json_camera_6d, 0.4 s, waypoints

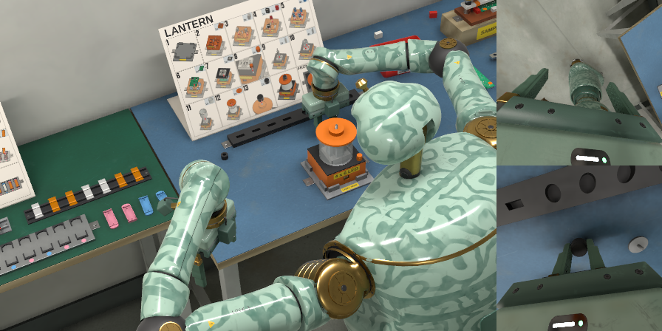R 200 -95 2138, 7 71 70, 91 -34 25, 28. L -63 179 1606, 7 70 71, 45 -65 60, 110. Base. Camera 1471, -7 -71 -71
{"right": {"position": [0.200, -0.095, 2.138], "rotation": [-0.416, -0.622, 0.663, 0.907, -0.338, 0.252], "gripper": 0.028}, "left": {"position": [-0.063, 0.179, 1.606], "rotation": [-0.888, -0.278, 0.367, 0.455, -0.654, 0.605], "gripper": 0.110}, "base": [0.000, 0.000, 0.000]}

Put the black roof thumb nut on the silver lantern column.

{"right": {"position": [0.199, -0.104, 2.129], "rotation": [-0.421, -0.621, 0.661, 0.904, -0.344, 0.253], "gripper": 0.026}, "left": {"position": [-0.063, 0.178, 1.606], "rotation": [-0.888, -0.278, 0.367, 0.455, -0.654, 0.605], "gripper": 0.110}, "base": [0.000, 0.000, 0.000]}
